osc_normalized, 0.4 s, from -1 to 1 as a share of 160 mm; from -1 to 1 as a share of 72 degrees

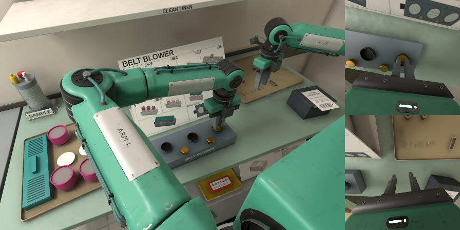R 487 -338 120, -1 0 -100, 5 -100 0, 34. L 439 -82 75, 0 1 -100, -14 -99 -1, 11. Base. Camera 96 294 610, 62 -35 -70, -52 -85 -4

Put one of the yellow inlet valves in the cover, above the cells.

[0.000, 0.000, 0.000, 0.000, 0.000, 0.000, 0.38, 0.003, 0.003, -0.011, 0.000, 0.000, 0.003, 0.84, 0.000, 0.000, 0.000]
